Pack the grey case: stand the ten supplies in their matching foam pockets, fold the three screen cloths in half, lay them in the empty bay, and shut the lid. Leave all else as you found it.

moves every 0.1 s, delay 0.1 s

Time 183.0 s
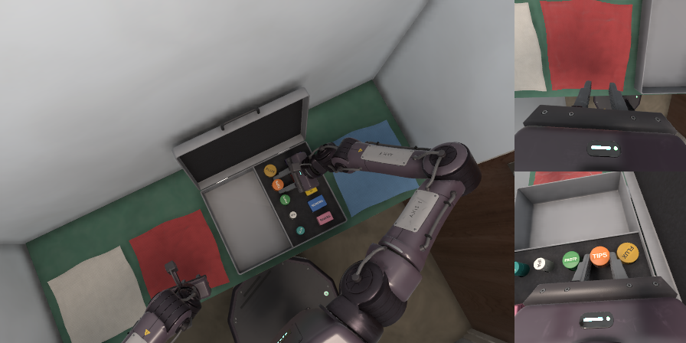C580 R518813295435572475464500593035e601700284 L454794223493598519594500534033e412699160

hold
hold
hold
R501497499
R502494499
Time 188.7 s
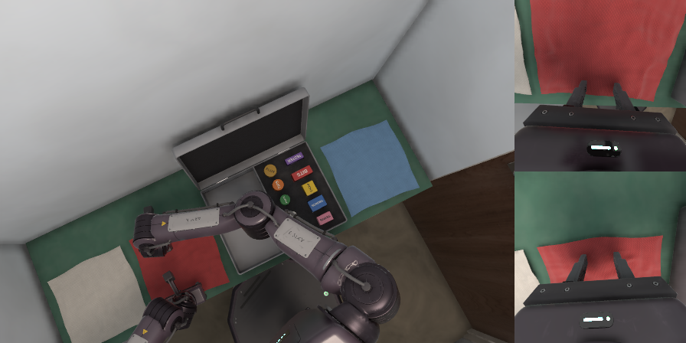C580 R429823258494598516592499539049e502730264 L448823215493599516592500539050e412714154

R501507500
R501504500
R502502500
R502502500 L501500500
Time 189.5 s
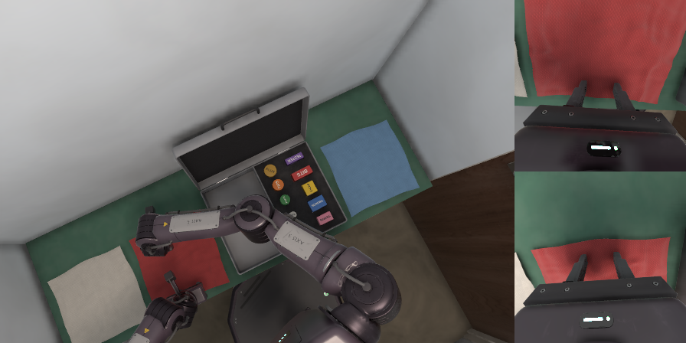C580 R429827258493598516592500540049e502732262 L448825214493598516592500539050e413715155

L501502501
L500502500
R502502501 L500501500
hold
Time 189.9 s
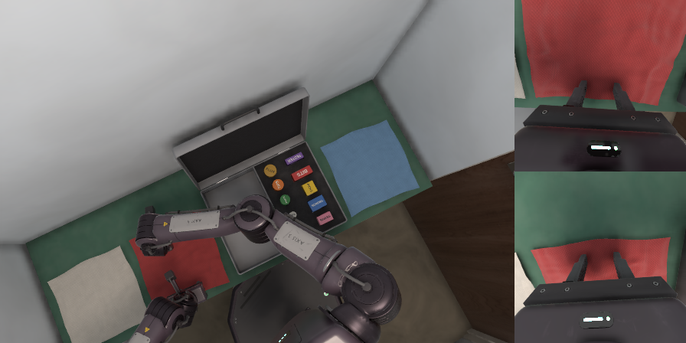C580 R429827258493599516592500540049e502732262 L448826215493599516592500539050e413716155

hold
L501500500
hold
L501501501
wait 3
R501502501500500500492 L500502501500500500490
L500502501501500500490
L501501501501500500490
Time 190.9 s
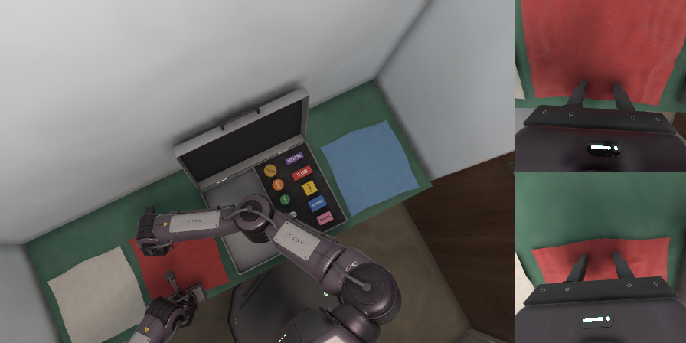C580 R429827258493599516592500540049e502732263 L448826215493599516592500539050e413716155

hold
hold
L501501500
R502502501500500500494 L501502500500499500496
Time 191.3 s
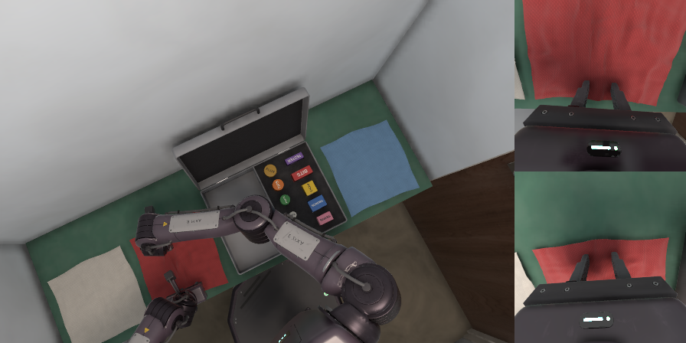C580 R429827258493599516592500540042e502732262 L448826215493598516592500539040e413716155

hold
L501501500500500500500
hold
hold
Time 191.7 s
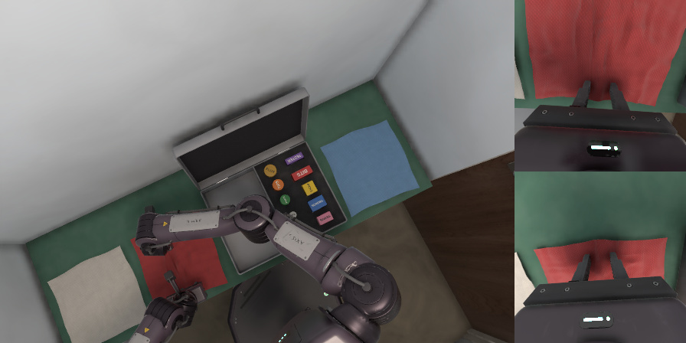C580 R429827258493599516592500540036e502732262 L448826215493598516592500539036e413716155

L501502500
R503501500501500500493 L501502500500500500492
hold
R502502501
L501501500
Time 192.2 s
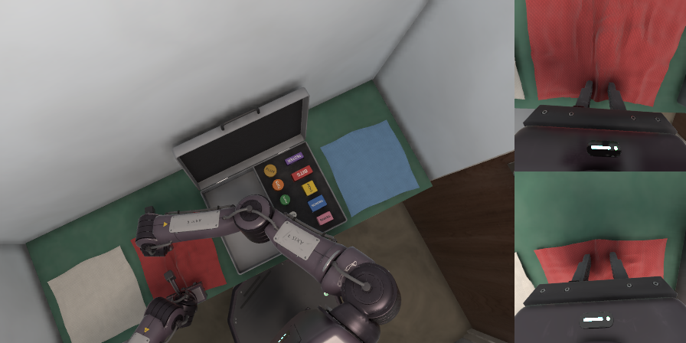C580 R429827258493598516592500540036e502732263 L448826215493598516592500539029e413716155

hold
hold
R503502501500501500493 L501502500500500500494
hold
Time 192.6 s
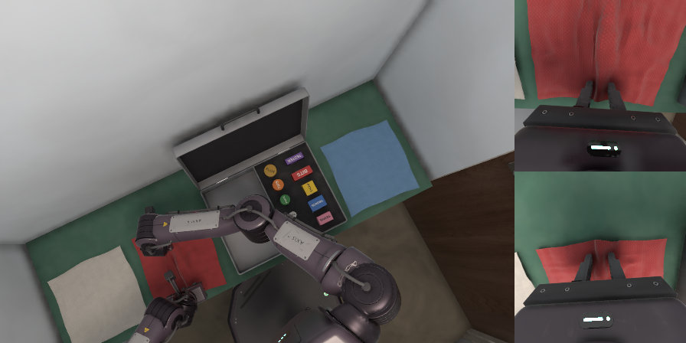C580 R429827258493598516592500540030e502732263 L448826215493598516592500539029e413716155

R502502500500500500500
hold
hold
hold
R502502500500500500494 L501501499500500500493
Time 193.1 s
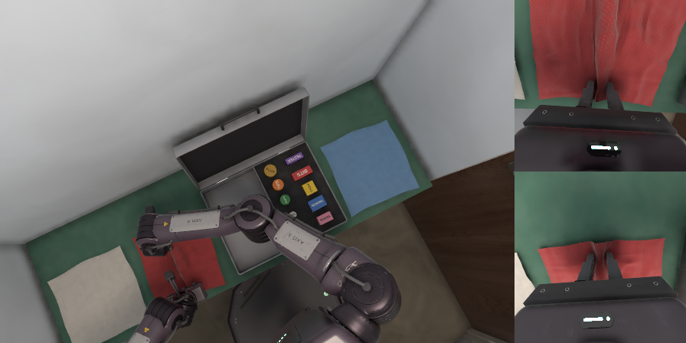C580 R429827259493598516592500540023e502732263 L448826215493598516592500539023e413716155

hold
L501502500
hold
R502501500
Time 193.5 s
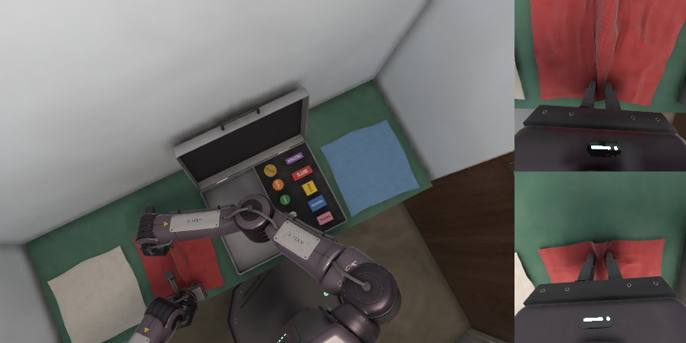C580 R429827259493598516592500540018e502732263 L448826215493598516592500539016e413716154

hold
R502502500500500500493 L501501499500500500494
hold
L501502500
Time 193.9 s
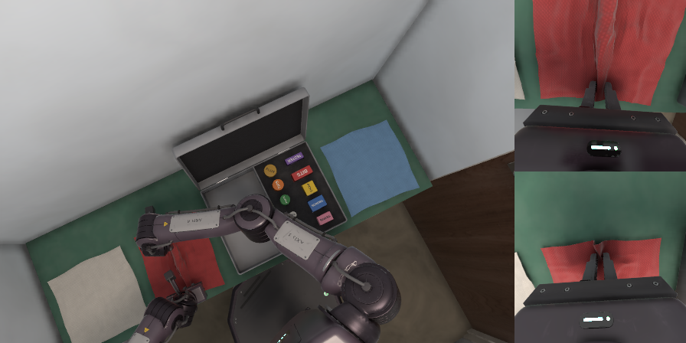C580 R429827258493598516592500540011e502732263 L448826215493598516592500539016e413716154

hold
hold
hold
R502502500500500500496 L501502499500500500496
hold
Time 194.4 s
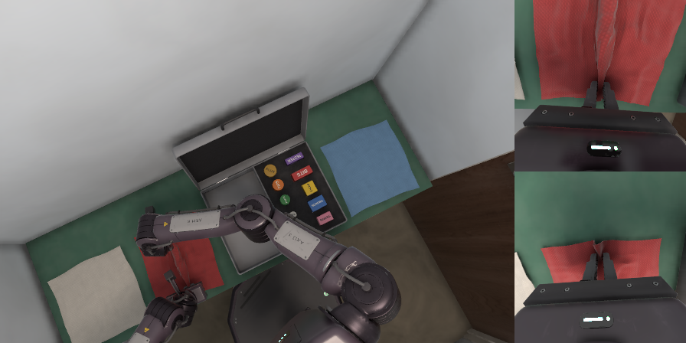C580 R429827258493598516592500540011e502732263 L448826215493598516592500539009e413716155

hold
R502501500500500500504
R502502501500500500510
R502502501500500499503
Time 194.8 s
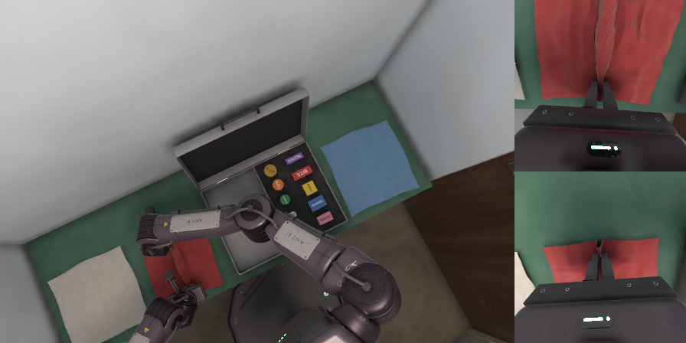C580 R429827258493598516592500540005e502732263 L448826215493598516592500539009e413716154

R502502501500501499495 L501501499500500500495
L501502499
R502501500
hold
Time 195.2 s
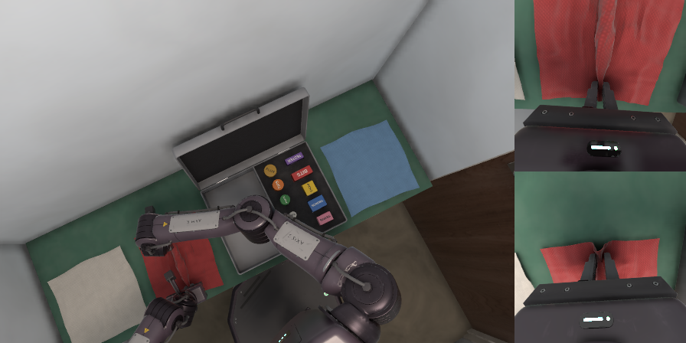C580 R429827259494598516592499539011e502732262 L448826215493598517592500539009e413716154

R502502501
R500502501500500501500
hold
hold
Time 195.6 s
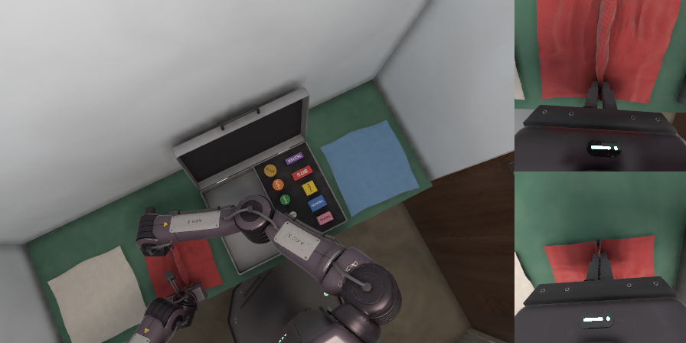C580 R429827258494598516592500540002e502732262 L448826215493598517592500539008e413716154

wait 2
Re501504497
Re505511496
Re508516495
Re510518494
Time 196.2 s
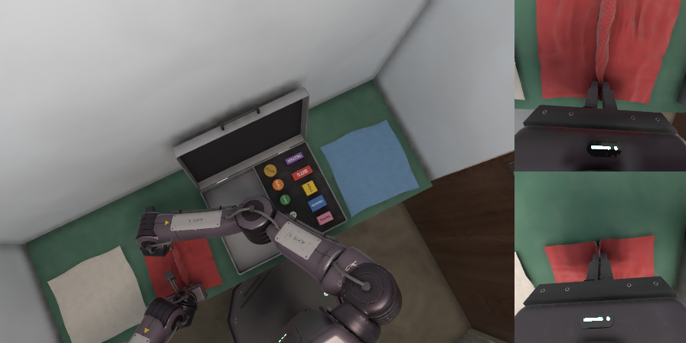C580 R429827258494599516592500540002e503734262 L448826215493598517592500539008e413716154

Re510518492
Re510518492
Re510517491
Re511517490
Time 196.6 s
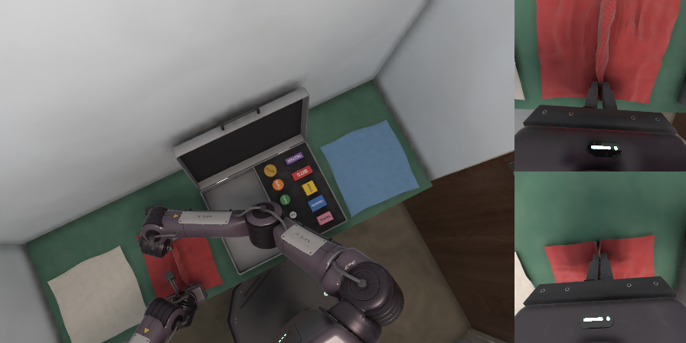C580 R429827258494599516592500540002e508742259 L448826215493598517592500539008e413716154

Re511516489
Re511516489
Re511515488
Re511514488
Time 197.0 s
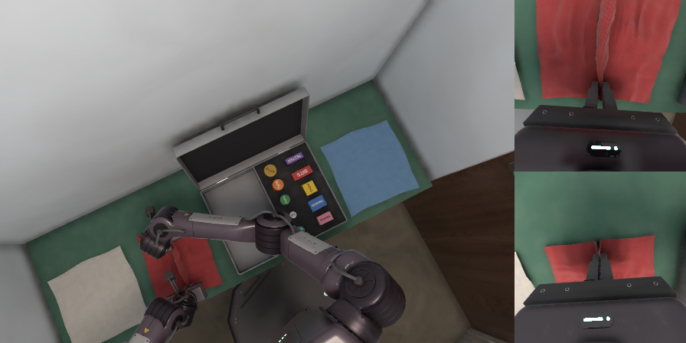C580 R429827258494599516592500540002e513749254 L448826215493598517592500539008e413716154

Re510513488
Re509512489
Re508510489
Re508509489
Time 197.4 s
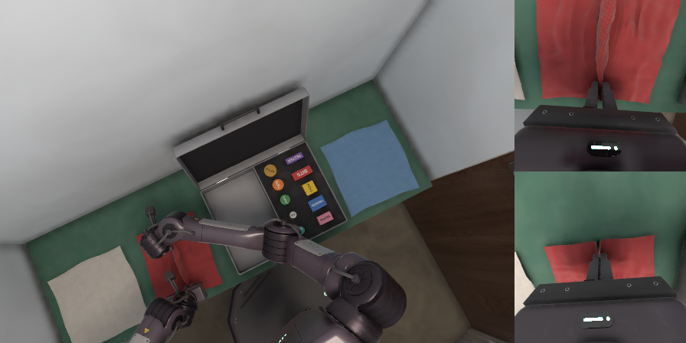C580 R429827258494599516592500540002e517755249 L448826215493598517592500539008e413716154

Re507507490
Re505506490
Re504505490
Re503504491
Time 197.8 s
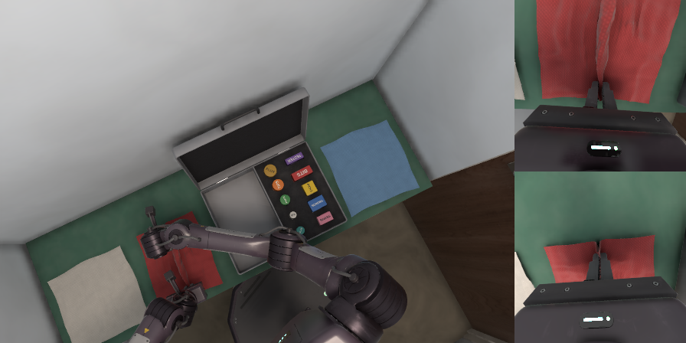C580 R429827258494599516592500540002e521759244 L448826215493598517592500539008e413716154

Re501503491
Re500503491
R501499502 L501499499
R501495502 L501495499
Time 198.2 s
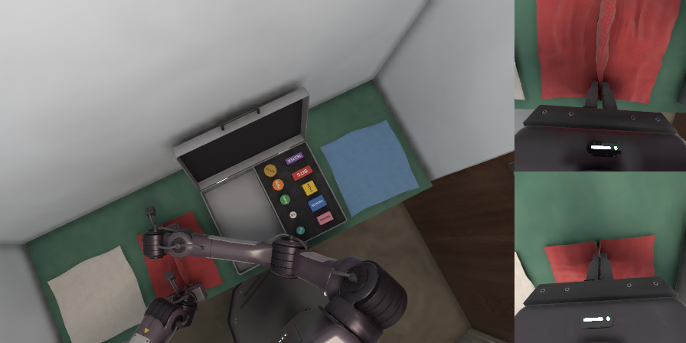C580 R429827258493599516592500540002e522761239 L448826215493598517592500539008e413716154

R501489501 L501489500
R501484501 L502484499
R502481500 L502481499
R502480500 L501481500
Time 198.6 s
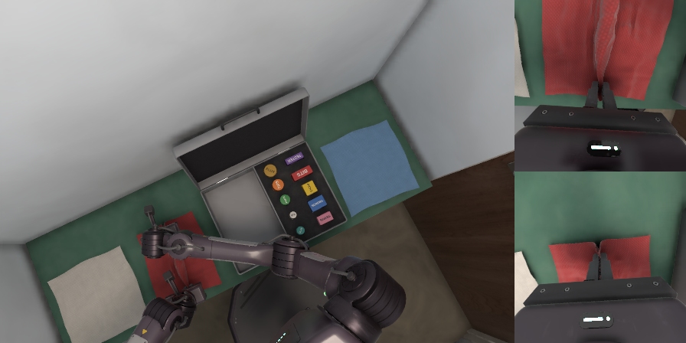C580 R429823259493598516592500540002e523762239 L448822215493598516592500539008e412715153

R501481500 L501481500
R501481500 L501481500e498488501
R501481500 L501481500
R501481500 L501482500
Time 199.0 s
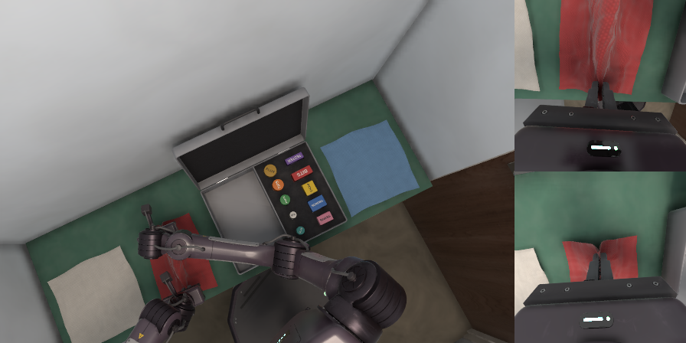C580 R429814259493598516592500540002e523762239 L448814215493598517592500539008e411710152

R501481500 L501482499
R501481500 L501481500
R501481500 L502481500
R501481500 L501481499
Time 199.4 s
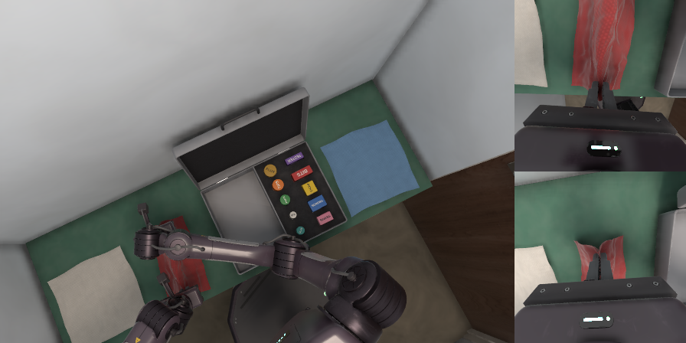C580 R429806259493598516592500540002e523761239 L448806215493598517592500539008e410706151

R501481500 L501481500
R501481500 L502481500
R501481500 L501482500e499487501
R502481501 L501482500e500488501
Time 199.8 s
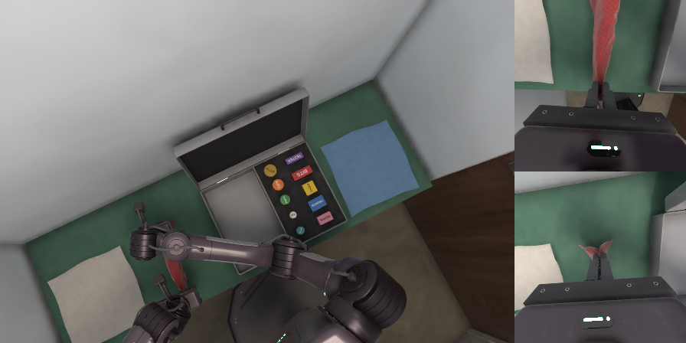C580 R429798258493598516592500540002e522761239 L448797215493598517592500539008e410702150

R502481501 L502481500
R501481500 L502481500
R501482500 L501482500
R501484500 L501484499499500500500
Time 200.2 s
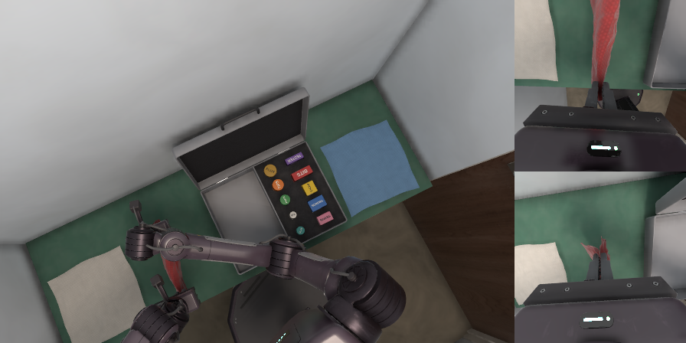C580 R429790259493598516592500540002e520760239 L448789215493598517592500539008e409697149

R501487500 L501487500
R502490500 L501490500
R502494500 L502494500
hold
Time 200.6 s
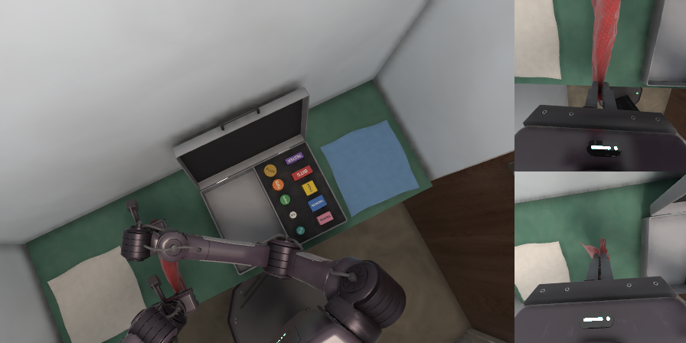C580 R429784259493598516592500540002e518759239 L447784215493599516592500539008e409694149

R501499500
hold
hold
hold
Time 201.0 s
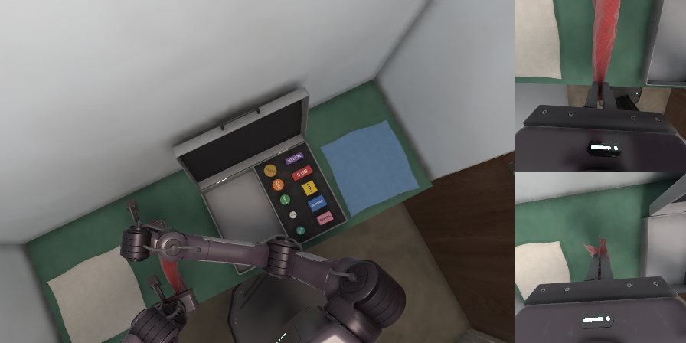C580 R429783259493598516592500540002e518759239 L448783215493599516592500539008e409694149

hold
hold
hold
hold
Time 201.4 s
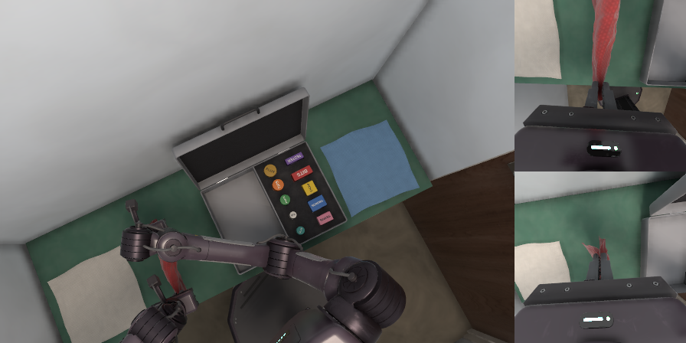C580 R429783259493598516592500540002e518759239 L448783215493599516592500539008e409694149

hold
hold
hold
B499497500
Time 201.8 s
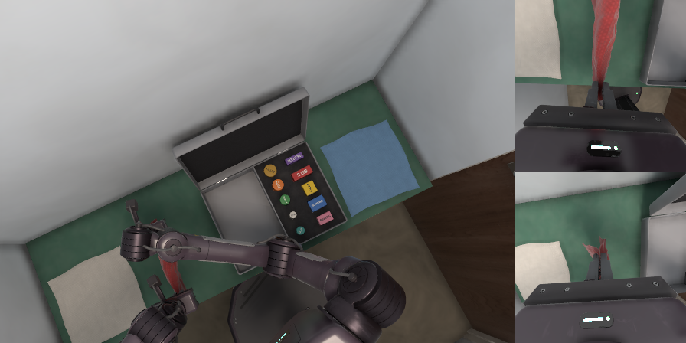C580 R429783259493598516592500540002e518759239 L448783215493599516592500539008e409694149

B496487502
B492473504
B488460505
B485451506
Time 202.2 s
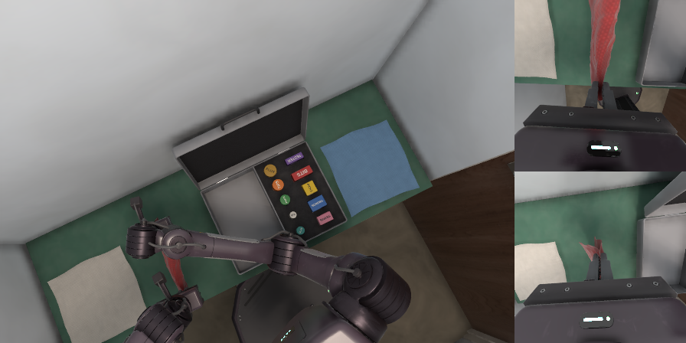C580 R434783261494598516591499540002e523759243 L453783218494598516592499540008e414694152

B484445507
B483443507
B484446507
B486453507
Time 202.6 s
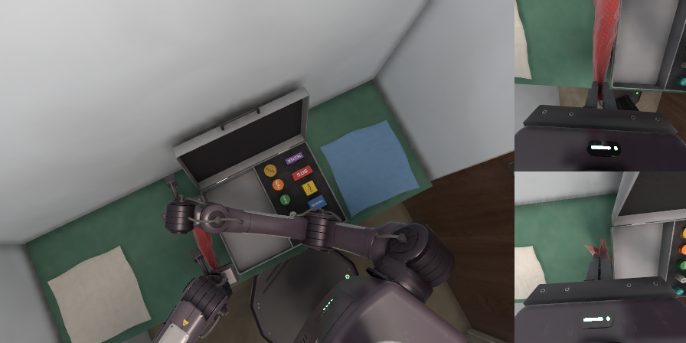C580 R455783275493598516591500542002e542759256 L475783232493599515591500541008e435694164

B489462506
B492474504
B496488501
hold
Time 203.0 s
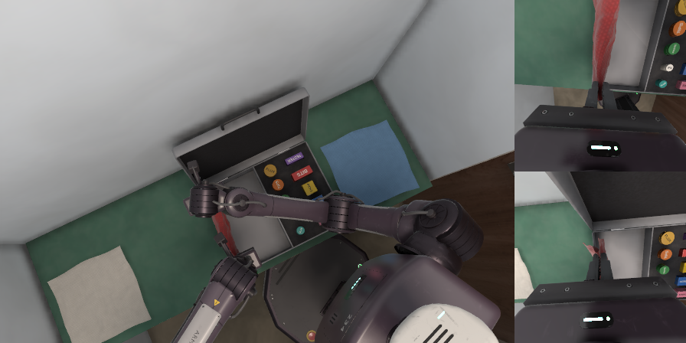C580 R467783283492599515590500544002e555759266 L487783240492599515590500543008e450694171

hold
hold
hold
hold
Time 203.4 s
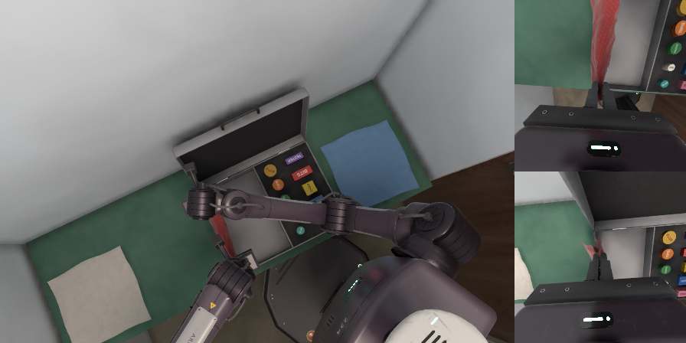C580 R465783281493598516590499544002e555759266 L486783238493599516590499543008e451694171

hold
hold
hold
hold
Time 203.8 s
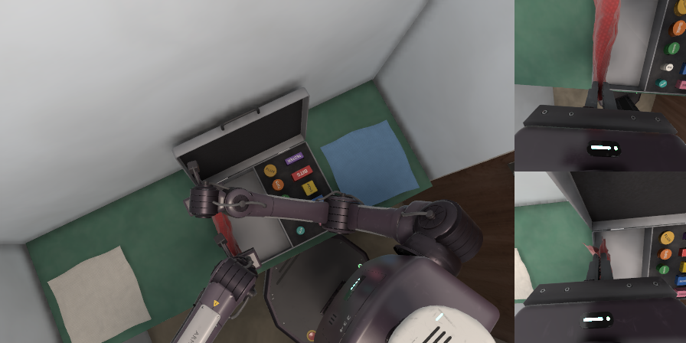C580 R466783282493598516590500543002e556759266 L487783239493599515590500543008e451694172

hold
hold
hold
hold
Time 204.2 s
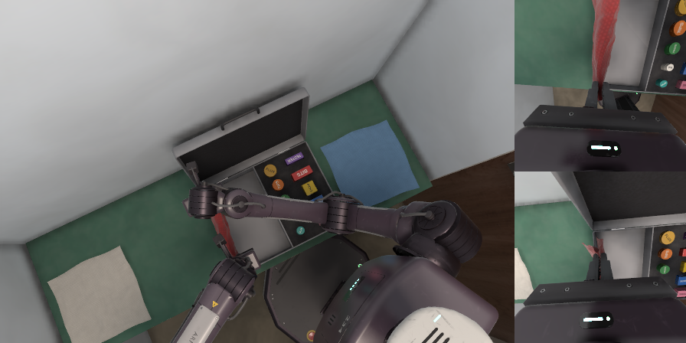C580 R466783282493598516590500543002e556759266 L486783239493599516590500543008e451694171

hold
hold
hold
hold
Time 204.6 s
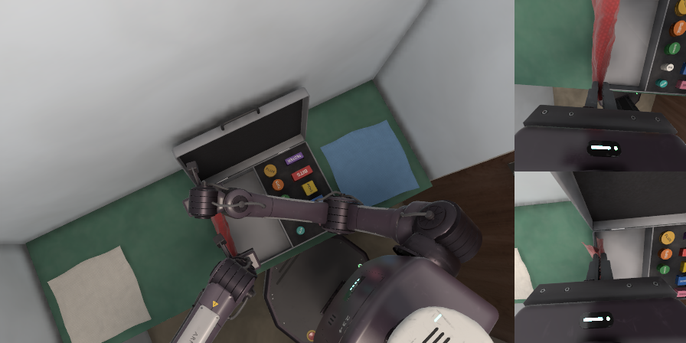C580 R466783282493598516590500543002e556759266 L486783239493599516590500543008e451694172

hold
hold
hold
hold
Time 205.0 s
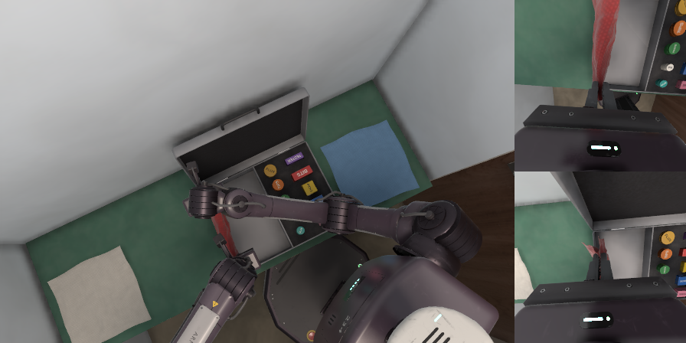C580 R466783282493598516590500543002e556759266 L486783239493599516590500543008e451694172

hold
hold
hold
hold
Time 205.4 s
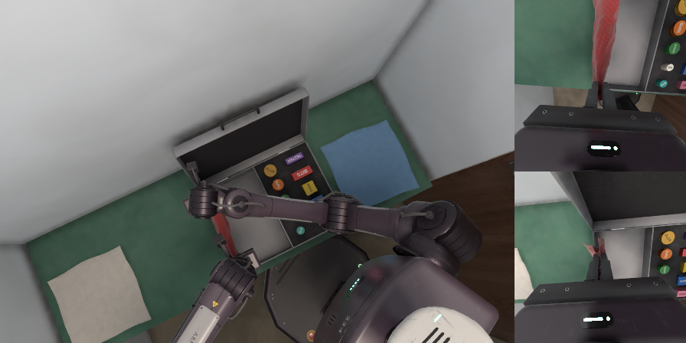C580 R466783282493598516590500543002e556759266 L486783239493599516590500543008e451694172

R503503501 L503502500
R504506501 L504506501
R505510501 L505510502
R505512502 L505512502
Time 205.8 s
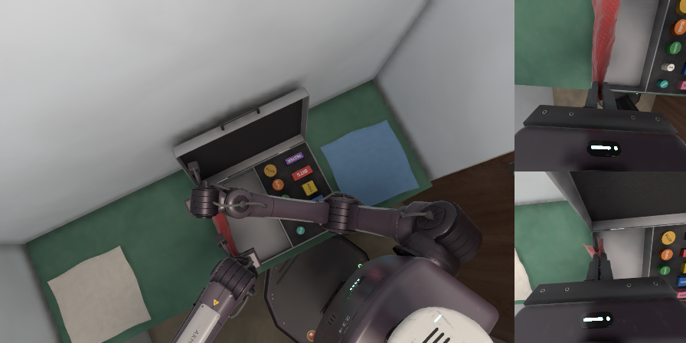C580 R467785282493598516590500543002e557760266 L487785239493599515590500543008e451695172

R505513502 L505513502
R506513502 L506513501
R506513502 L506513501
R506513502 L506513502
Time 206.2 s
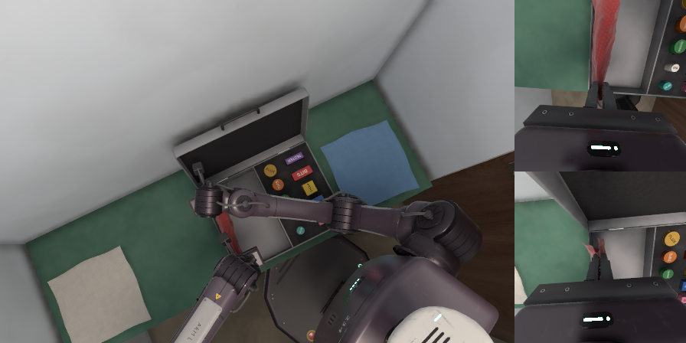C580 R469792283493598516590500543002e560761266 L489791240493599515590500543008e451698175

R506513502 L507513502
R507512503 L507512503
R509510504500500501500 L509511503500500501500
R510509504499500502500 L510509504499500502500
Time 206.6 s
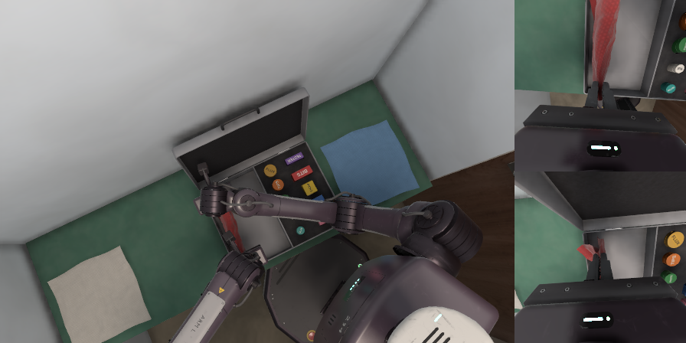C580 R471797284492598516590500543002e563763267 L491797241493599515590500543008e452702178

R511509504499500502500 L511508504499500502500
R511508505499500502500 L511508505499500502500
R511508505499500502500 L511508505499500502500e506505518
R511508505499500502500 L511508504499500502500e506503518
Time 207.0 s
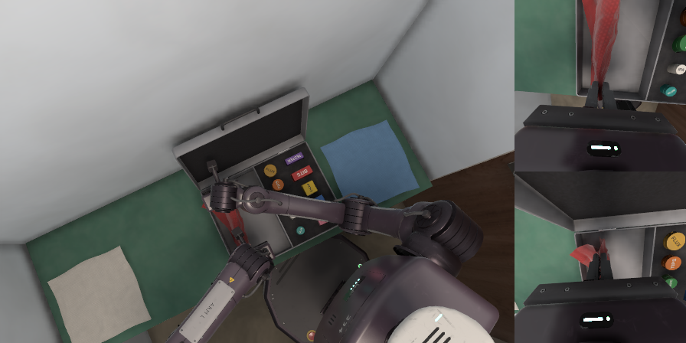C580 R476801286490598514590503543002e569765266 L496801243490598514590503543008e454706185

R511508505499500502500 L511508504499500502500
R511508504499500502500 L511508504499500502500
R509507504500500502500 L510507504
R508507504500500502500 L509507503500500502500
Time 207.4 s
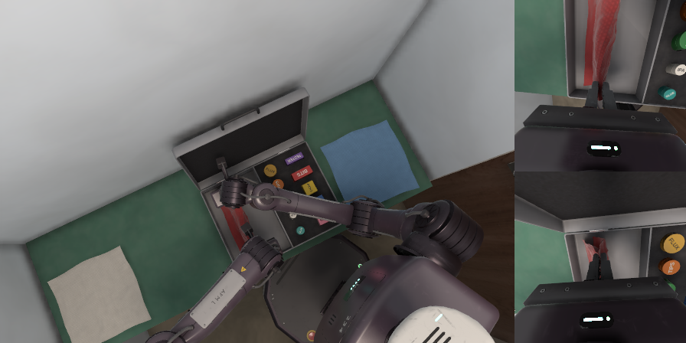C580 R480805288487598513590507543002e574767264 L500805245487598512590507543008e457708193

R507505503 L506505502
R505503501499500501500 L505503501499500501500
R503501500 L503501500
hold
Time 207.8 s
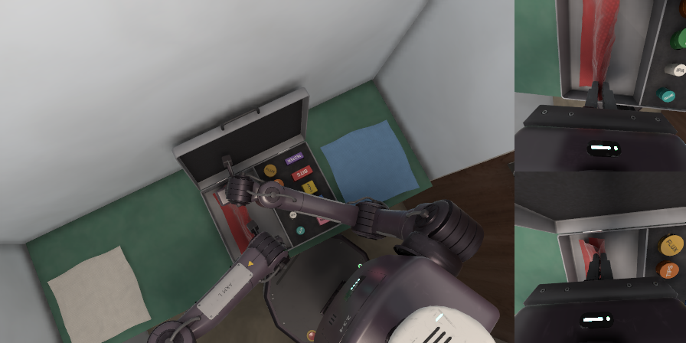C580 R482807289485598512590509543002e578768263 L503807246485598512590509542008e460710197

hold
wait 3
R500500499 L501500499
hold
hold
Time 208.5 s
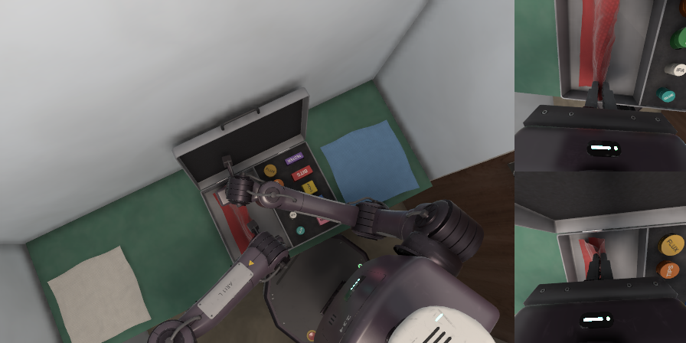C580 R482808289485598512590509543002e578768263 L503807246485598512590509542008e460710197

hold
R503501500 L503501500
R505504502500500501500 L505503501
R508506503 L508506503500500501500
R509506504500500501500 L510507504
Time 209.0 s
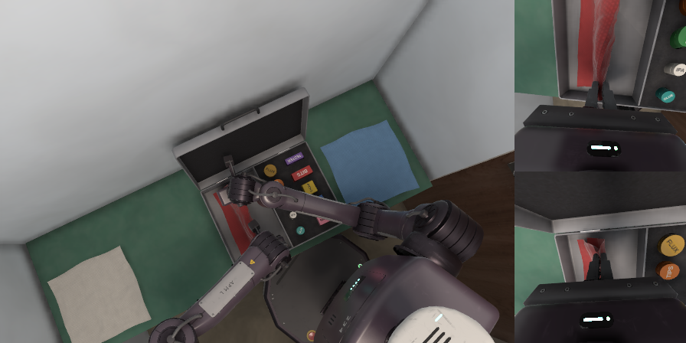C580 R484809290484598512590509543002e579769263 L504809247485598512590509543008e460711198

R510507505500500501500 L510508504
R510508504500500501500 L509508504500500501500
R509509504500500501500 L509509503
R509509504 L509509503
